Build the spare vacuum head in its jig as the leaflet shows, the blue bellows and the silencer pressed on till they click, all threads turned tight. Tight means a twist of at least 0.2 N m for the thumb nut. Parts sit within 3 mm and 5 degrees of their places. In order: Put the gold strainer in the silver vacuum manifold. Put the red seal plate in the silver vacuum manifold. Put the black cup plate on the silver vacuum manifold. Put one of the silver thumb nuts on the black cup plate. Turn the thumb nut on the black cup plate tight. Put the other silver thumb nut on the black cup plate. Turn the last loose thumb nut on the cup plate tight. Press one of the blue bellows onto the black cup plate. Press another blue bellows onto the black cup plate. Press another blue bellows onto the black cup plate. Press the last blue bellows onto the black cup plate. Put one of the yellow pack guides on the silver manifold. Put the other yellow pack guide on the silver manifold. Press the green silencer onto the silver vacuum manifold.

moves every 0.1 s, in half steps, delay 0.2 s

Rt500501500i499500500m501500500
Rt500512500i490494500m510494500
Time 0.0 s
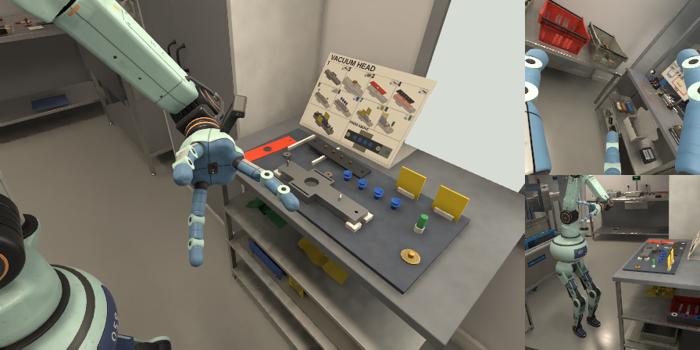C538 R487561313529507405405495470142t500418647i571541647m429541647e424491336

hold
Rt500511499i491495499m509495499
Rt500507499i491495499m509495499
Rt500506500i490495500m510495500
Rt500505500i490494500m510494500
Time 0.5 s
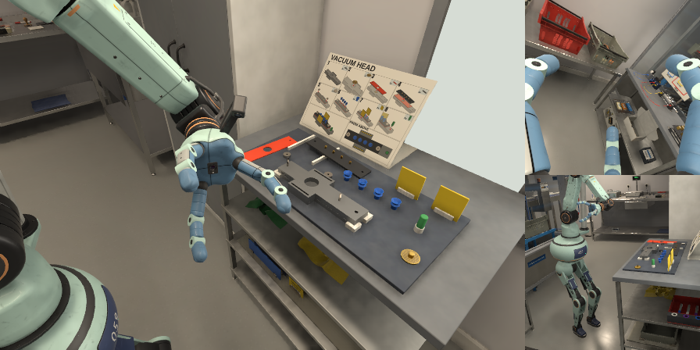C538 R487561313529507405405495470123t500430647i561535647m440535647e424491336

Rt500506500i489494500m511494500
Rt500507500i490494500m510494500
Rt500508500i490494500m510494500
Rt500508500i490494500m510494500
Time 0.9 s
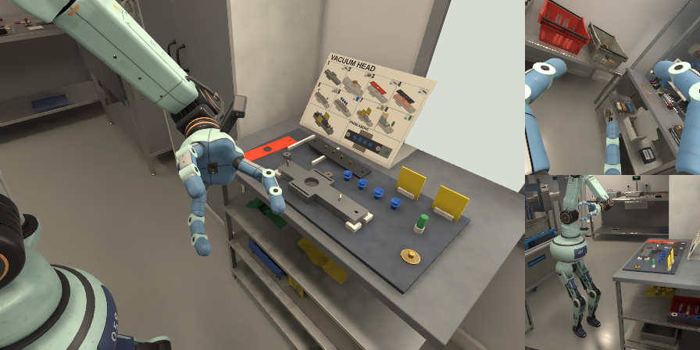C538 R487561313529507405405495470101t500438647i549528647m451528647e424491336

Rt500509500i490494500m510494500
Rt500509500i490494500m510494500
Rt500510500i490494500m510494500
Rt500512500i490494500m510494500
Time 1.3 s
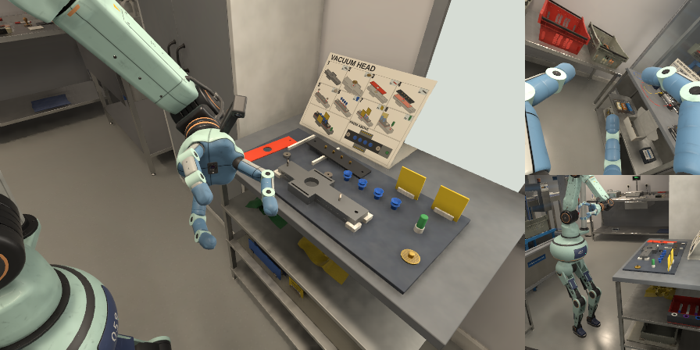C538 R487561313529507405405495470076t500448646i537522647m463522647e424491336

Rt500512500i489494500m511494500
Rt500512500i489494500m511494500
Rt500512500i495497500m505497500
Rt500512500i495497500m505497500
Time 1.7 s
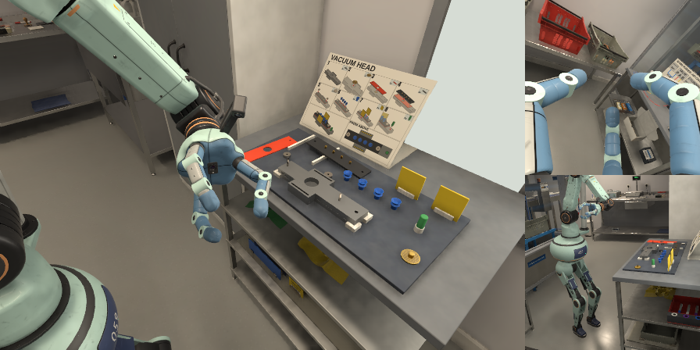C538 R487561313529507405405495470049t500461647i526515647m474515647e424491336

Rt500511500
Rt500507497i488493495m512493495
Rt500504500i499499500m501499500
Rt500508497i490494495m510494495
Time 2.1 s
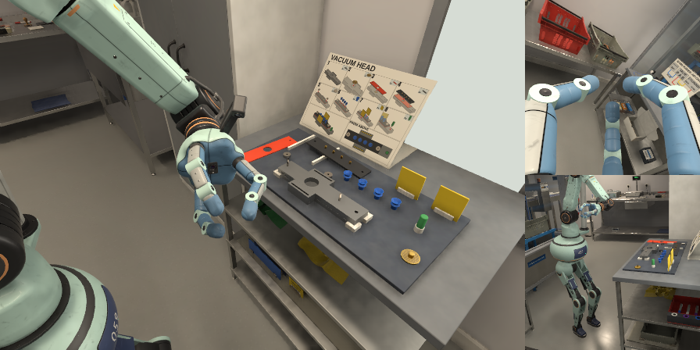C538 R487561313529507405405495470028t500476647i518511647m482511647e424491336

Rt500515494i484491490m516491490
Rt500499501i504502501m496502501
hold
Ri511507506m489507506
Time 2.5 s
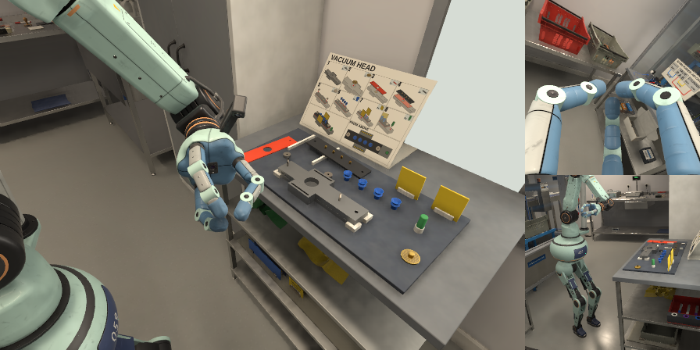C538 R487561313529507405405495470005t500486643i508504642m492504642e424491336

hold
B504500503
B513498510
R504500501 B526497519
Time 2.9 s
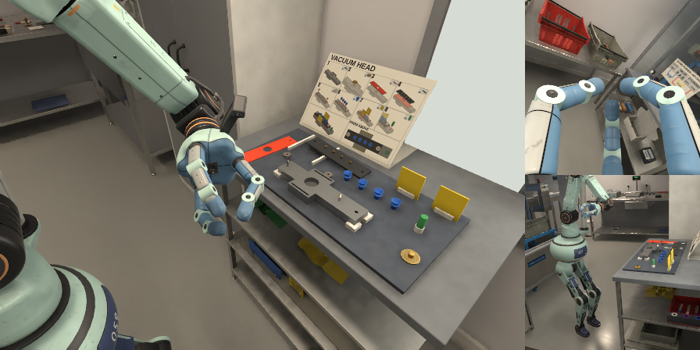C538 R487561313529507405405495470023t500480646i517509646m483509646e424491336

B539496528
B551495536
B558494541
B562494545
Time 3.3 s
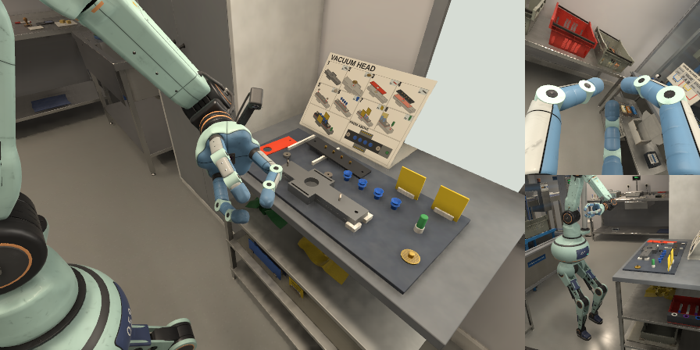C538 R497560320534507406406495465024t500480646i517510647m483510647e433491340

B562495546
B561495545
B556495541
B547495535
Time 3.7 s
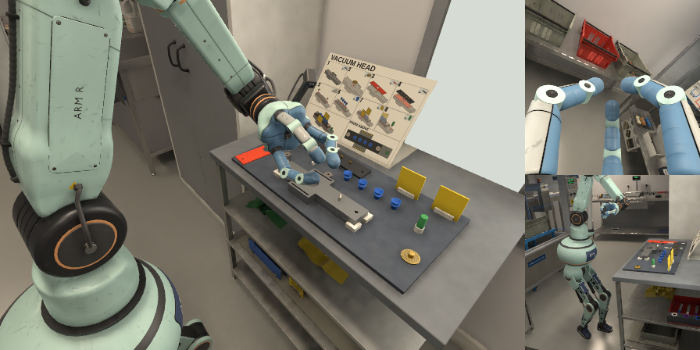C538 R519560337545507411411495455024t500480646i517510647m483510647e456491352

B537496528
B526497519
B512499509
hold
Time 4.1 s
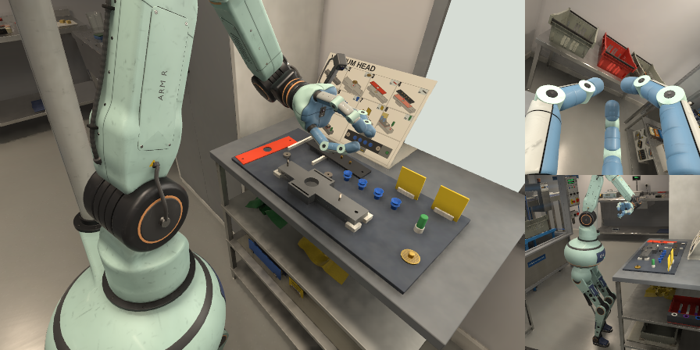C538 R540561360556507417417495444024t500480646i517510647m483510647e472491364

hold
hold
hold
hold
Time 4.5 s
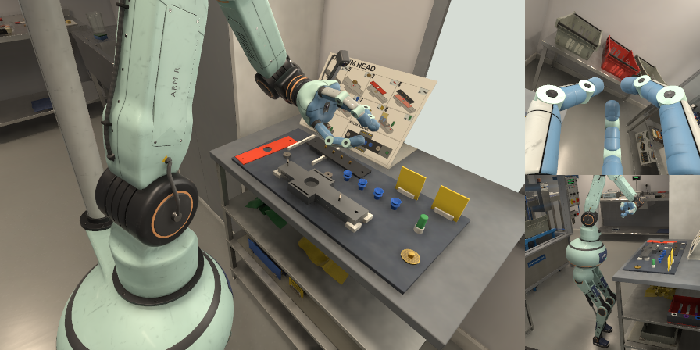C538 R541560363557507418418495443024t500480646i517510647m483510647e475491366

hold
hold
hold
R501508494504504500500
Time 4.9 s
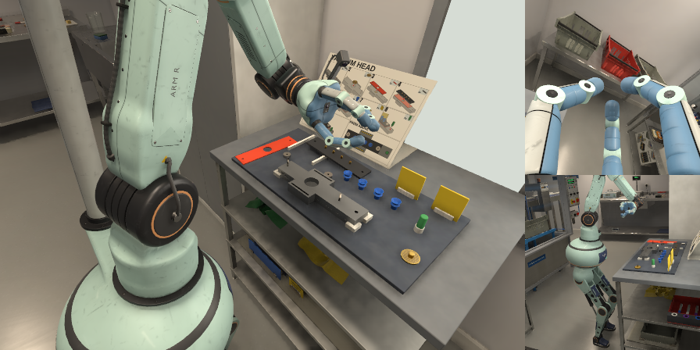C538 R542560363557507418418495443024t500480646i517510647m483510647e474491366

R500526484515514502500
R498548471529526502500
R495568465543540501500
R491584467557552498500
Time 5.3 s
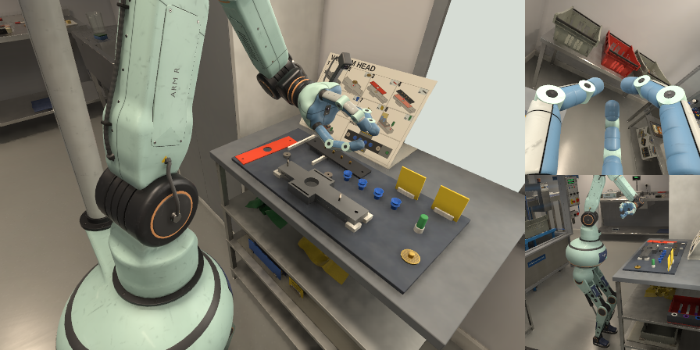C538 R542562362555509417417496445024t500480646i517510647m483510647e475492366

R488598477567564492500
R493600496572574486500
R505598516577584477500
R523586536577590470500
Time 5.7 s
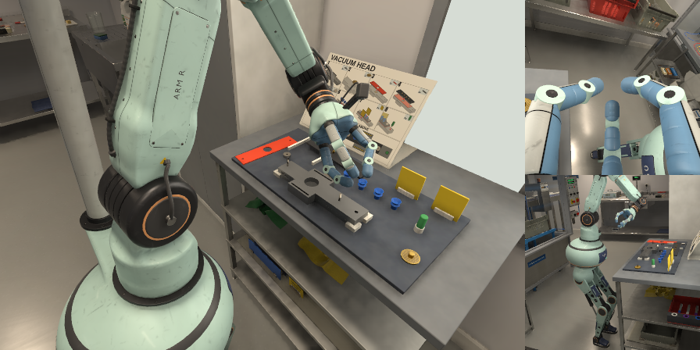C538 R539582354522545413402514483024t500480646i517510647m483510647e481493365

R546568549575592465500
R571548554570592462500
R589528546562588464500
R594510533551580467500
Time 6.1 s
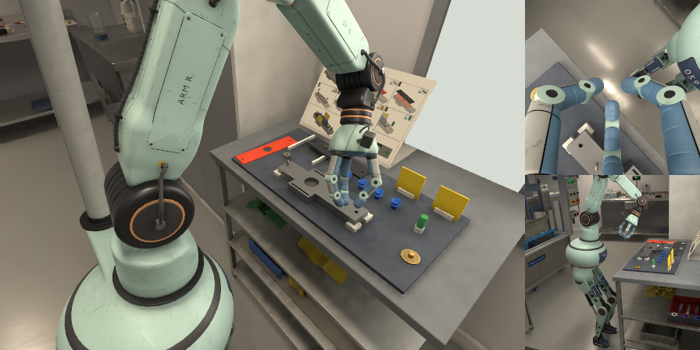C538 R543602362489585448420523556024t500480646i517510647m482510647e489495362

R588498520539566472500
R570492510531548478500
R544492504520528486500
R521496500509512492500
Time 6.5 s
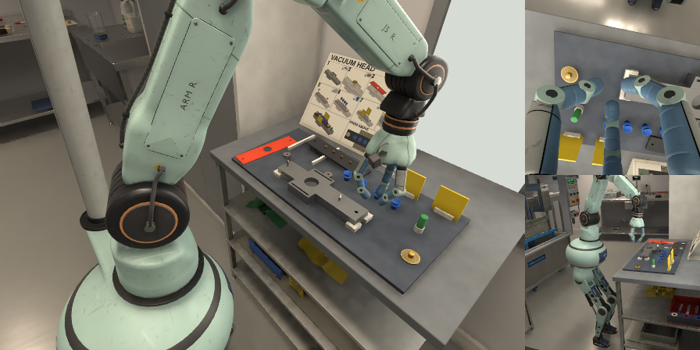C538 R562605371494599491472507596024t500480646i517510647m482510647e495497357

R504498500502504497500
hold
hold
hold
